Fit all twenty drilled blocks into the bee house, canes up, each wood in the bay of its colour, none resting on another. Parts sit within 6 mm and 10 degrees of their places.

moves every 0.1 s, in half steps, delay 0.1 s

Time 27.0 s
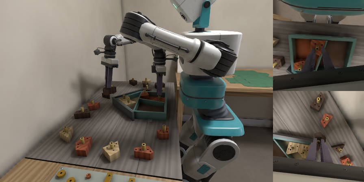C523 R452581467487598488429499571013e512513530 L524589458500600500501500400023e493497390

R570502467500420498500 L440498401500498500540e499504380
R571500469500422498500 L437500395500498500539e508514370
R571500471500422498500 L437500393e522516373
R571500471500422498500 L437502391498498500500
R571500469500422498500 L435500391
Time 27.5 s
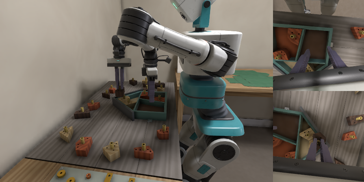C523 R471581458499599483400499503013e513515533 L507588431500600501503501400072e497501355

R571500471500422498500 L435500391
R571500471500422498500 L435500393498498502500
R571500473500422500500 L435502391e562526415
R571500473500422500500 L433500391498498500500
R567500475500424498500 L433500391
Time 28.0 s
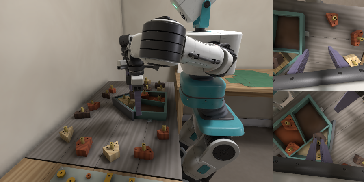C523 R491581450511599487424500435013e511517528 L490588401500600501505501400072e513510327

R559506479500432498500e489504469 L433504391496498502500
R547514482500446498500e491504474 L435508393496496502500
R529526489500468500500 L437512397
R512536495498486500500 L442518403
R502532500 L457516432
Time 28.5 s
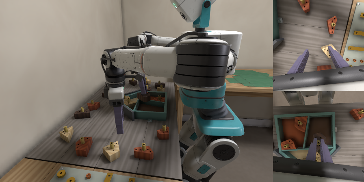C523 R503586446516599494464500407013e509520523 L473590373500600501507501400072e524518317

R498520502 L474510463
L489504485
L496500496
hold
hold
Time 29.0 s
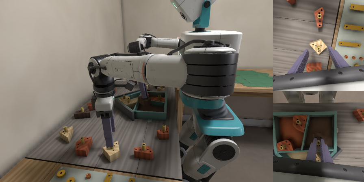C523 R503589446516598494465500406013e509522523 L468592365500600500507500400072e525519317

hold
hold
R500502500500498500500 L500512500
R500506500500496500500 L500524500
R500510500 L500536498
R500512500 L500542498500500500460e496504502
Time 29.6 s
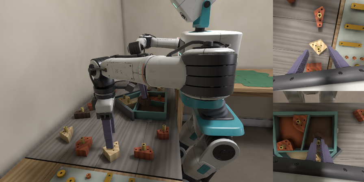C523 R503590446516598494466500406013e509522523 L468596365500600500507500400072e525520317

R500518500 L498536500500500500460e494500504
R500524500 L498524500500500500460
R500528500 L500514500
R498528500 L502506500500500500460
R498524500 L500500500500500500460
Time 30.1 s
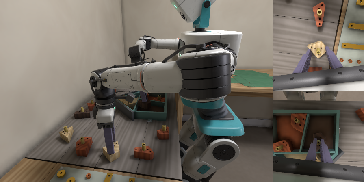C523 R503596446517598494466500406013e508526523 L468603365500600500507500400032e524520317

R498518502
R498510500
hold
R500502500
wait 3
R500502500500500500510 L500484500
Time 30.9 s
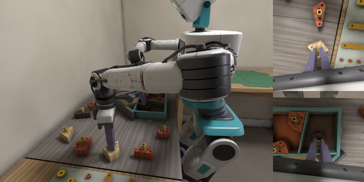C523 R503599446516598494466500406013e508527523 L468603365500600500507500400013e524520317

L500464502
L502430508500504500500
L503404516500514500500
L508416540500536500500
R500496500 L513448565500558498500e473468523
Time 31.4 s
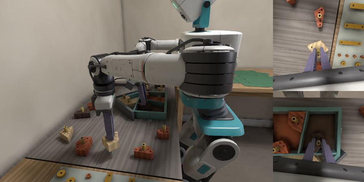C523 R503600446517598494466500406023e508527523 L468586368499600500499500400013e524516318

R500484500 L516476583500572498500e460468534
R500468502 L518492595500578500500e454474540
R504450508500498500500 L519500601500580500500e448480548
R509442518500496500540 L519502605502580500500e448480554
R524460545500492500540 L519500611502578500500
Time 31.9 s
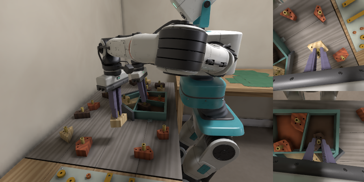C523 R503591447516598494467500406023e509522525 L473582392500600499434500425013e511509330

R537484574500488500540 L521500613500578500500
R544498592500484500540 L523500619502580500500
R548500598502482498540e546498586 L523498623502580500500e448484592
R552500600502482498533e554498587 L522498627502578500500e451486606
R552500600502482498500e564502587 L522498631502578500500e455496614
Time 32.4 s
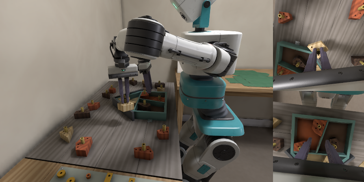C523 R514587469516599496480500402071e520521547 L479582424500600500400500491013e495505355

R550500600500482498500e572506585 L524500635500578500500e462506622
R550502600500482498500e582506582 L524502637502578502500e474508627
R552504600502482498500 L522506625502568500500e485514615
R550506600502482498500 L518512601502554500500e494516596
R548512596502482500500 L509526560502534502500e497518556
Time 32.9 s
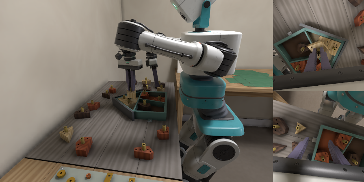C523 R528588496517599499497499400072e545523570 L486583460501600499418501557013e489507388

R544518586502484500500 L503538524502514502500e497518522
R531516559502490498500 L498532504
R516510535502494498500 L498518498
L498508498
R502502504
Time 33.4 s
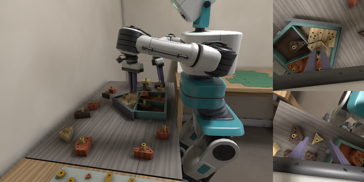C523 R537592513517598501507500400072e563526577 L487590465500600500424500565013e489511391

R500500500
hold
hold
hold
R500512500 L500502500
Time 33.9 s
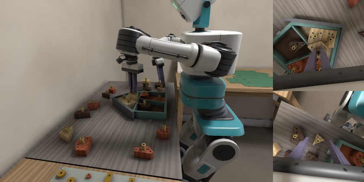C523 R537592513517598501507500400072e563526577 L487590465500600500424500565013e489511391

R500524502 L500506502500502500500
R500534502 L500510502
R500540500500500500460 L500512500
R500536500500500500460 L500516500
R500526500500500500460 L500522500
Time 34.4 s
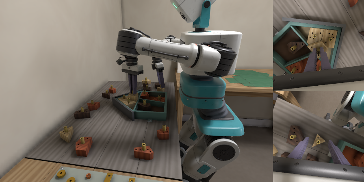C523 R537600513518598502507500400072e563530577 L487593465500600500425500566013e488512391

R500514500 L500528500
R500504500500500500460 L500530500
R500500500500500500466 L500526500
L500518500
L500508500
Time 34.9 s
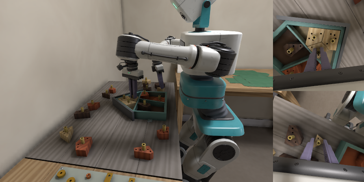C523 R537602513518598501507500400024e563530577 L487600465500600500425500566013e488516392

L500502500
hold
hold
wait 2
R500484500 L500500500500500500510
R498464500
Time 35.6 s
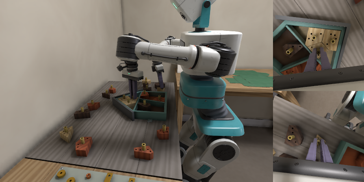C523 R537601513518598501507500400013e563530577 L487600465500600500425500566013e488517392

R494430496500506500500
R488406491500514500500
R469420479500534500500e470464489
R451448466500554498500 L500498500
R438474457500566498500 L500484500
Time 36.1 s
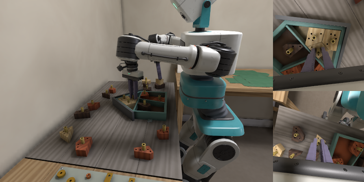C523 R530582509517598497483500402013e557522575 L487600465500600500425500566023e488517392

R432492453500570500500 L498466500
R432500453500572502500 L490448500500494498500e504472492
R430502455500574502500 L476442497502486498540e505472488
R430502455500574502500 L440458495508468496540e501488478
R430500455500572502500 L402484490512450493540e495514474
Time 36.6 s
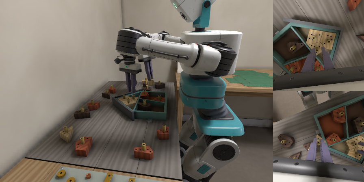C523 R512581496512598487424501435013e543520568 L480588465501600503417499556023e488511389

R428500455500572502500 L376498488516438491540e495520474
R430502457500572502500 L368502488518432493540
R440506463500564502500 L362502488520430497533
R451512470498552502500e477490479 L362506488520430501500
R471526483498532502500e487498487 L364512488520434503500
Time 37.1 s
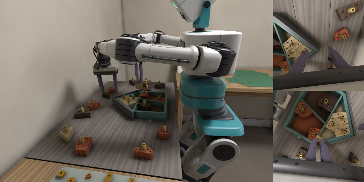C523 R494583486503599483400501490013e533518561 L444588462500598521400501496072e487519385

R488536493500512502500e494514498 L376518490518440505500
R500532500 L412516494512456507500
R502518500 L450510498506476506500
R500508500 L478502501502490504500
hold
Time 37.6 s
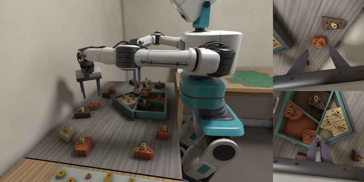C523 R493589485501599483400500496013e532521560 L424591460489595529407500462072e486523389

hold
hold
R500500500 L498512500
R500504500 L498524500
R500510500 L500538502
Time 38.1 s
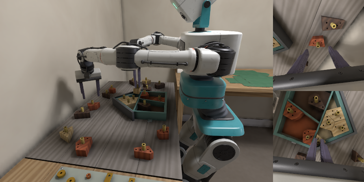C523 R493590485501599483400500496013e532521560 L424594460488595528407500462072e486525390

R500512500 L500544502500500500460
R500518500 L500538502500500500460
R500524500 L500526500500500500460e500508502
R502528502 L500512500e500500502
R502528502
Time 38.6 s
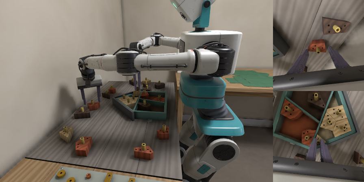C523 R493595485501599483400500495013e532523560 L424602460488595528407500462054e486529390

R502526502 L500500500500500500460
R500518500 L500500500500500500467
R500508500
R500502500
hold
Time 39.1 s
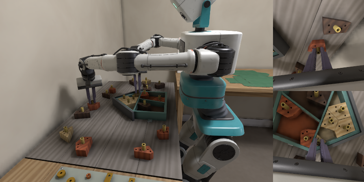C523 R493599485501599483400500495013e532525560 L424602460488595528407500462013e486529390

hold
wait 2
R500502500500500500511 L500484500
L502464500
L506428496
L518404493500502500500
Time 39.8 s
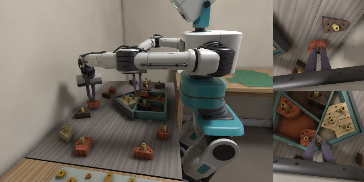C523 R493599485501598483400500495024e532525560 L424594460488595528407500462013e486525389

L547414486500506500500e504442448
R500496500 L575446479500508498500e507454426
R500484500 L593476478500508498500e512468418
R498468500 L603494487500510498500e513478431
R494452504500498500500 L608502497500512498500e512484447
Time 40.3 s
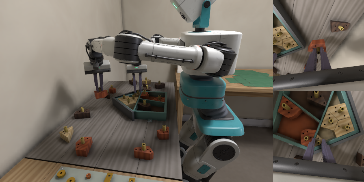C523 R493596485501598483400500495024e532524560 L444581456489595529405499469013e489513371

R485444511502496500540 L608502505500512498500e512484460
R467462527504490500540 L610502513500510498500e509484478
R448486540506482500540 L611502521500510498500e506484492
R434498549506478500540 L611502533500512498500e502484508
R430502553508478502521 L612502541500512498500e499482526
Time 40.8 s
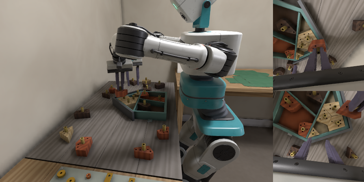C523 R482588493503599486401500483069e531521559 L474581460492595530402499478013e491508366

R427502555508476502500 L614500551500510498500e496482544
R427502555508476502500 L616500557500510498500e497478560
R427502555508476504500 L617500567500512498500
R427502555508476504500 L615502573500510498500
R425504555508478504500 L603506571500508498500
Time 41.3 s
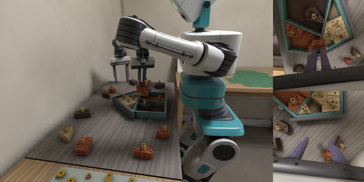C523 R463588508503600493408500462072e524521552 L506581476496595530401500488013e491503384

R425508555508478504500 L583514560502508500500
R430514553508478504500 L548526538
R436518547508480506500 L519536515502502498500
R452518534506484504500 L504530504e498510508
R473512519 L500518500
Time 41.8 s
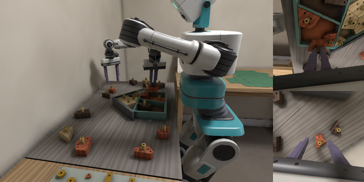C523 R445592521501600499417501445072e517524542 L518588485498595531400500491013e491504397

R488504507502496502500 L500508500
hold
hold
hold
R500510502500502502500 L500500502
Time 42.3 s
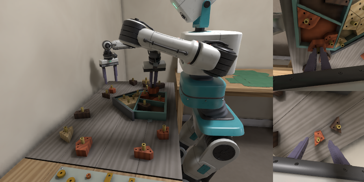C523 R444592522501600500418500443072e516524541 L518589485498595531400500491013e491504398

R500522502 L500504502
R498536500500500500500 L500510502
R498542500500500500460 L500512500
R498536500500500500460 L500516500
R500526500500500500460 L500522500
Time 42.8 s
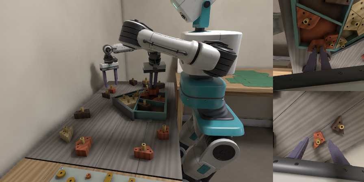C523 R443601523500600500417500444072e516528541 L518592486498595531400500491013e491506398

R500512500 L498528502
R500504500500500500460 L498530502
R500500500500500500469 L498526502
L500518500
L500508500
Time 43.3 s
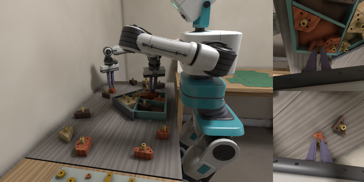C523 R443603522500600500417500444013e516529541 L518599486498595531400500491013e490510400

hold
hold
R500484500 L500502500498500500510
R500464500
R504430496500506500500 L500502500500500500500
R510404490500514500500
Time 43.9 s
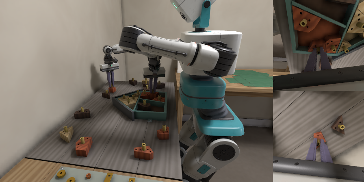C523 R444597522500600500417500444013e516525542 L518599486497595531400500491014e490510400

R527416477500534500500
R544448464500554498500e521464523 L500496500
R552476456500566498500 L500484500
R554492452500572500500 L500468498
R556500450498576500500 L500450492500504500500
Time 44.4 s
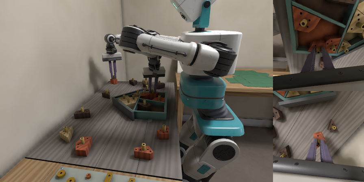C523 R453582514500600501401500485013e521517548 L518597486497595531400500491023e491508399

R556500450498576498500 L501442480500508500540e503468468
R556500450498576498500 L502460452500516500540e499478442
R556500450500576500500 L503486422500526500540e494496418
R556500450500576500500 L504498402500534500540
R556500450498576498500 L505500394498538500531
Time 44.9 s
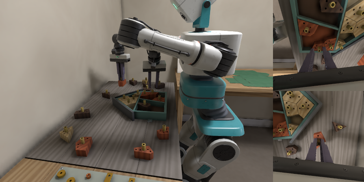C523 R469581500499600501416499553013e525514551 L518587473502595531400500507052e490505381

R556500450498574498500 L507502392498538500500
R556500450500574500500e500480494 L507502394498538500500
R556500450500576500500e498478490 L507502392498538498500
R556500450500576498500e497480488 L505502390498538500500
R556500450498576498500 L505502392498536500500
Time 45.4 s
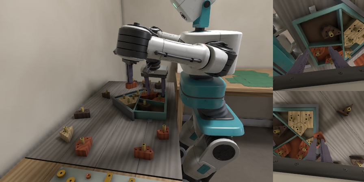C523 R484582487499600500471499596013e525510549 L519587444513595529409500542072e496512348

R554498450500576500500 L505502392498536500500e561524399
R556498450500576500500 L505500390498538500500e570524405
R556500452500574498500 L505500390498538500500e578524411
R548506458498564500500 L505504390498538500500e584526422
R538514466498552500500 L503508390498538500500
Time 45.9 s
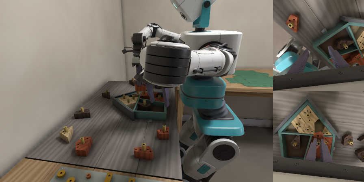C523 R499582473500600500539500592013e522504543 L521587414521595523429499571072e517519322

R523526481500532498500 L503514394498536500500
R510536492500514498500 L502520404496532500500
R502532498 L501518432496524500500
R500520500 L500510460496514500500
L499504482498506500500
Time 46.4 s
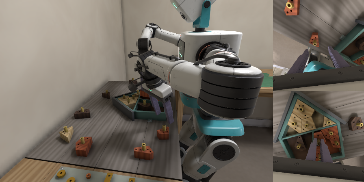C523 R504589469500600500557500582013e520506541 L522591391527595516452499588072e534526311

R500502500
hold
hold
hold
R500502500 L498512500
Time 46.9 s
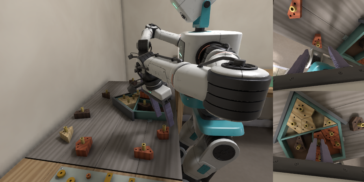C523 R504590469500600500556500583013e520506541 L522591389527595515453500588072e535526311

R500504500 L498524500
R500508500 L500536500
R500512500 L500540500500500500460
R500518500 L500536500500500500460
R498524500 L500526500500500500460
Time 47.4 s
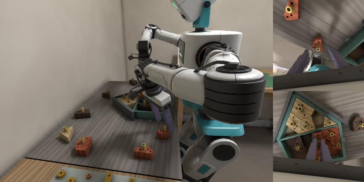C523 R504592469500600500556500583013e519508541 L522599389528595515453500588072e534528312

R498528500 L500514500
R498530500
R498526502 L500500500500500500460
R498518502 L500500500500500500467
R498508500
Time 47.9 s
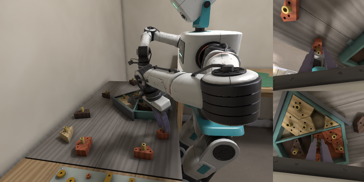C523 R503599470500600500556500583013e518512540 L522602389528595515453500588032e533528312

hold
hold
hold
hold
R500502500500500500510 L498484500
L498464500500498500500
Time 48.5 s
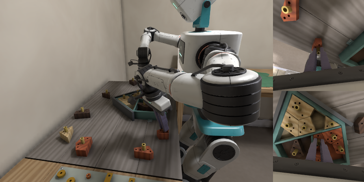C523 R503600470500600500556500583013e518512540 L521601389528595515453500588013e534528312

L498430508500494500500
L497406520500490500500
L494418550500474500500e465464518
R500496500 L488446580500456498500
R500484500 L486474595500446498500
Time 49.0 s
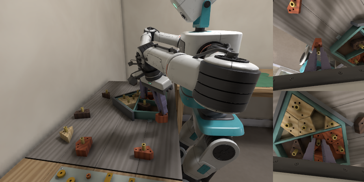C523 R503600470500600500556500583023e518512540 L520582400523595519436500577013e527520315

R500468502 L485492603502442500500
R502450510 L487500606502440500500e429464559
R503442526500500500540 L489500606502438500500e429460569
R505462562500500500540 L491500604502438500500e430460583
R508486600500498500540 L493500604502440500500e434454595
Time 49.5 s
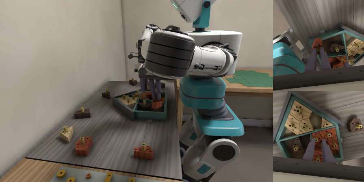C523 R504588476500600500556500583023e524507547 L517581428510595529405500531013e507510334

R510498625500498500540 L495500604502440500500e441450607
R512500635500498500540 L497500602502438500500e451448620
R512500637502498500531 L500500598502438500500e462450630
R512500639 L500500598502440500500e476454635
R512500639502498500500 L504500598502440500500
